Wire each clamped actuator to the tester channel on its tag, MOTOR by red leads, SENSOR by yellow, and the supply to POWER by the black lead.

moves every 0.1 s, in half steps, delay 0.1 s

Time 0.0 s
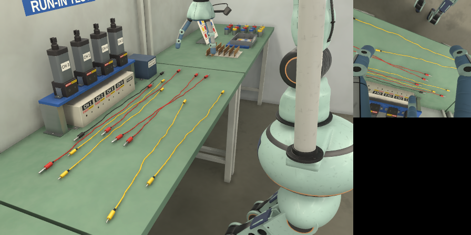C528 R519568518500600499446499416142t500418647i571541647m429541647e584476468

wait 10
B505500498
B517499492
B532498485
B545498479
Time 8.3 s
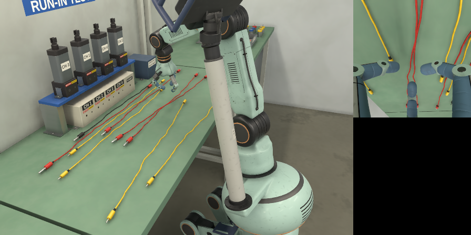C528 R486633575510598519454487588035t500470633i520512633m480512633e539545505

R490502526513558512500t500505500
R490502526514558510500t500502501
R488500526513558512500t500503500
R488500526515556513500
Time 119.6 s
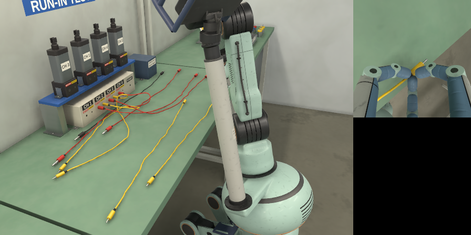C528 R552642597518590539598479504008t500489632i513507631m492505632e544543497

R498474499t500504498i496498498m506496496
R488456498499496502500t500506497i495497497m508495494
R449462495494480505500t500507496i494497496m509494493
R408482493487460509500t500508495i494496496m510492491
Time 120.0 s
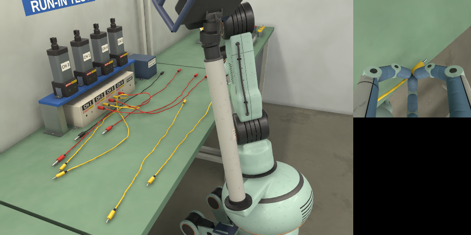C528 R550636597516591539598480507004t500490632i510506629m493506632e544542493

R388494491486450512500t500509494i494496496m512491489
R382500490488450513500t500510493i493496496m514490488
R379502486492448514500t500511492i492496495m515489486
R379502486493448517500t500512491i490495494m517487484
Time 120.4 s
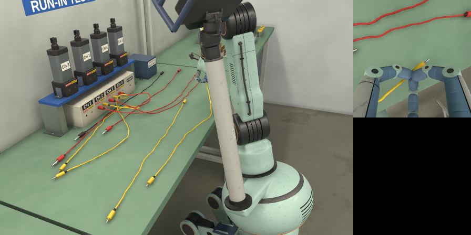C528 R525635595496595532590489543001t500492632i507504627m494507632e545543496

R381502485494448519500t500512491
R382502483494448519500
R382502481497448518500t500513491
R379502480500448521500i489495493
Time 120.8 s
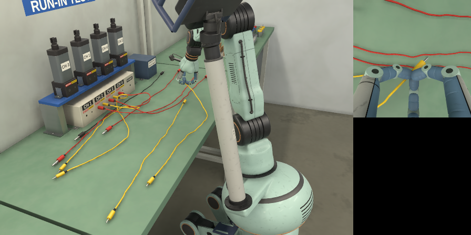C528 R498635591473594523567502574000t500492632i507503628m495507633e543544502

R381502479503450524500m516486484
R380504476505450525500m516486483
R382504475507450525500t500513490i489495492
R384504477507452525500m517486483
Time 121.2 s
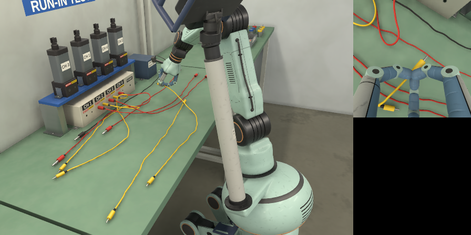C528 R471635586452587511534507594000t500492632i507503628m496507633e539546510

R389516486506462523500i488495492
R399530497505472518500
R425538507503484511500t500514490m516485482
R452534513i488495491
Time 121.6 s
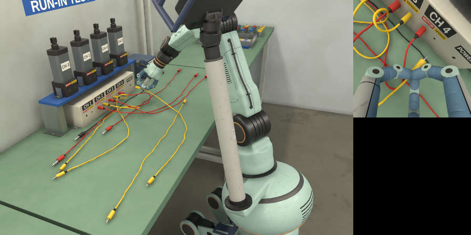C528 R447640584439579500508506600000t500492632i507502629m496508634e530552520

R478520510
Rt500510493i492497495m512487487
hold
hold
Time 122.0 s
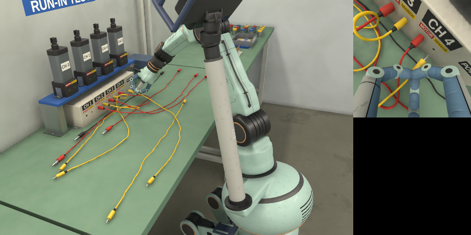C528 R444643585438579500508506600000t500493633i507502629m496508634e528554522

R500502500
hold
hold
hold
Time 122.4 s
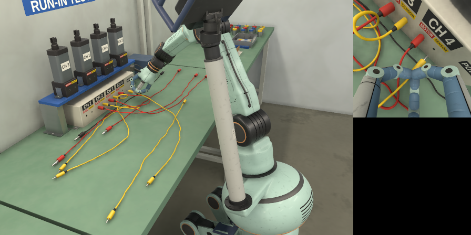C528 R444643585438579500508506600000t500492633i507502629m496508634e528554522

hold
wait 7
R493498502497502495500
R488496505493504488500
R483498507493506481500
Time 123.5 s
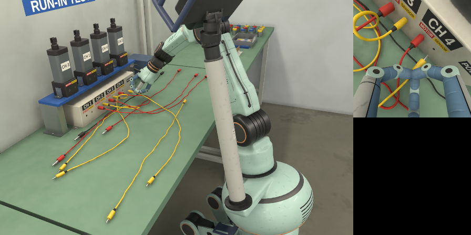C528 R443643585440580499509507599000t500493633i507502629m496508634e527555523

R483498507492506479500
R485498508494506486500
R490500505498504493500
R490498505
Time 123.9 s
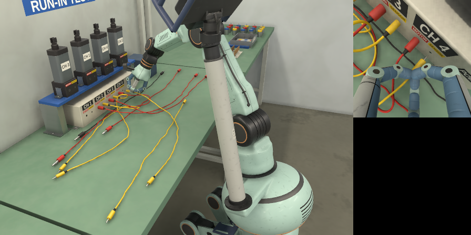C528 R440643587451587497514511598000t500493633i507502629m496508634e523558526

R488500505
hold
hold
hold
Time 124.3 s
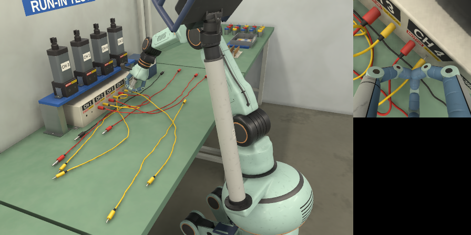C528 R438642588451587498514511598000t500492633i507502629m496508634e522559526

R496500501501500504500
R493500502503500509500
R493498504507500517500t500511492i491497494m513487486
R493498504510498522500t500512491i489496493m515486484
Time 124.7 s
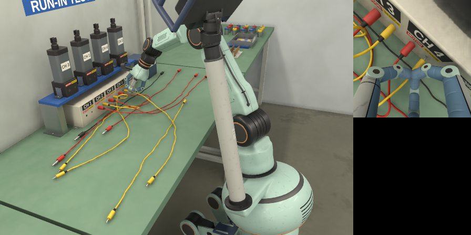C528 R438642588447585499514510599000t500492633i507502629m496508634e524558525

R493500504509500519500t500511492i490496494m514487486
R490500505506500514500i491497494m513487486
R483500507t500512491i489496493m515486484
R479500508t500514490i488495491m517485482
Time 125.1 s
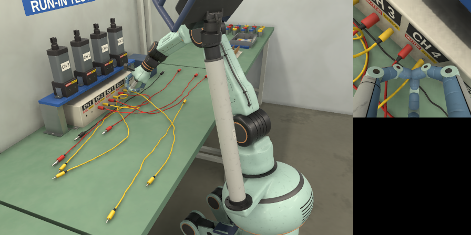C528 R436642589437578503512506599000t500492633i507502629m495508635e525557525

R481500507t500514489i487494490m518485480
R486498506
hold
hold
R495498503t500513491i489496492m516487483
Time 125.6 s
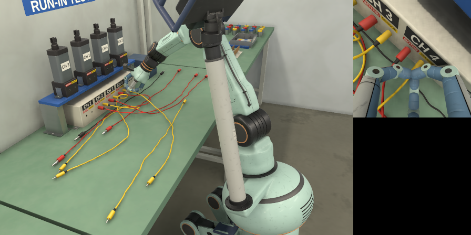C528 R435642589437578503512506599000t500492633i507502629m495507635e524557525

R500498500t500503495i497500497m506493490
R502500499t500492499i507506502m493501496
R502496499t500488501i510508503m488503498
R512480495t500487502m487504500
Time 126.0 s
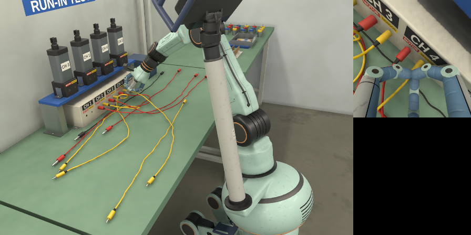C528 R435642589437577503512506599010t500486632i511506630m491508631e525557525

R522464490t500493501m490503501
R540456479t500498500m496501501
R552454467500496500500t500499499i503502500m498500500
R533468453507478498500i502501501
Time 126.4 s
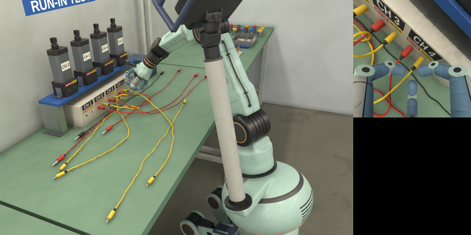C528 R442634585436577503512505599025t500479633i517510632m482511632e531551517

R503488442512456493500t500499500
R484500437515444492500
R477502437517442493500
R475504432516440494500
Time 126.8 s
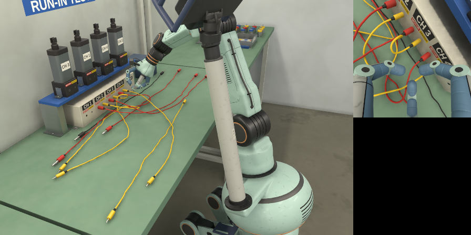C528 R443631572441580491479496598027t500478633i519511633m481511632e532550515

R475504432516440494500
R478504435514440496500
R478502433514440496500
R480502434515442498500
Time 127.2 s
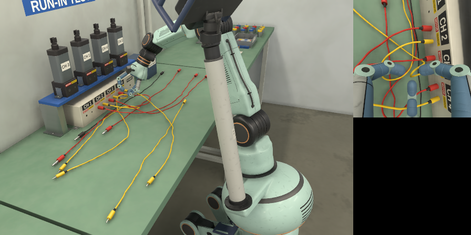C528 R438632557452584475437486577027t500478633i519511633m481511632e528552515

R480502434513442498500
R481502432513438498500
R480502434513440500500
R483502432510440501500
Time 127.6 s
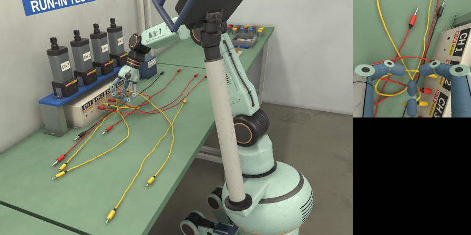C528 R434633541466588466410480539027t500478633i519511633m481511632e523553515

R483508430510442501500
R483522432508452500500
R483536432506466500500
R484542443502482499500
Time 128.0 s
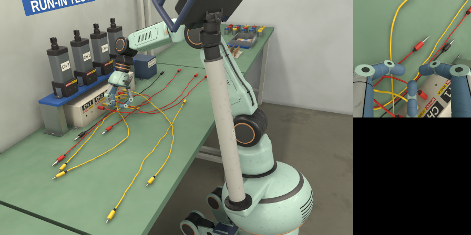C528 R430636526480590462402479500027t500478633i519511633m481511632e518556513

R487536459500494500500
R494524477
hold
R500500500
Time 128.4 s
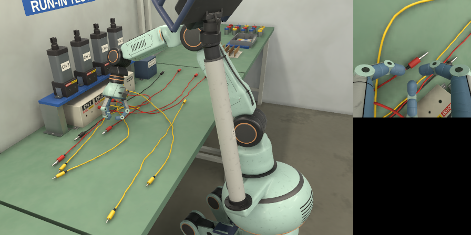C528 R428643518483591462402479495027t500478633i519511633m481511632e516556512

hold
R500504500
R497520497500502500500
R493534496500504500500
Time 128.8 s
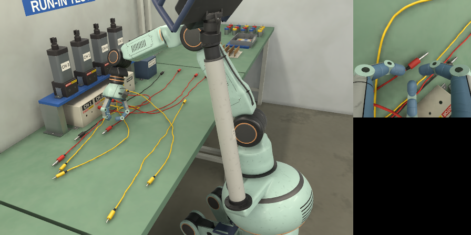C528 R428645518482591462402479495027t500478633i519511633m481511632e515557512

R493536496
R495532496500502500500
R497528497
R501522498t500506500i495497500m504498500
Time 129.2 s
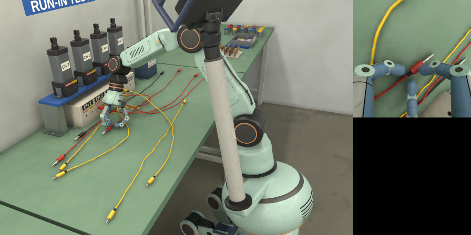C528 R427651517482591462402479497027t500478632i519511632m481511632e513558513

R500516500t500505500i496498500
hold
Rt500503500m504498500
Rt500503500m504498500
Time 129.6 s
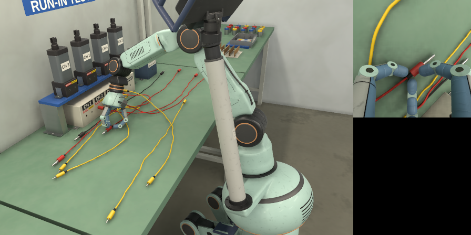C528 R427652517481590462402478497021t500484632i519511631m485509632e513559513

Rm504498500
Rt500503500i501501501m504498500
Rt500504500m504497500
Ri501501502m504497500
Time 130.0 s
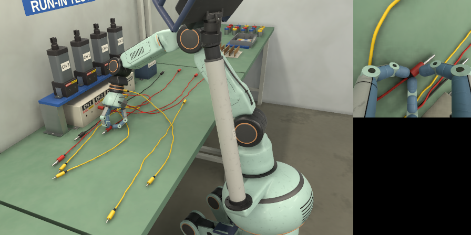C528 R427652517481590462402478497015t500488632i520511630m490506632e513559513

Rt500501500i502501502m504497500
R500512500i499500502m502498499
Rt500502499i496498500m504497497
R501510498t500502499
R501502498
R501492498
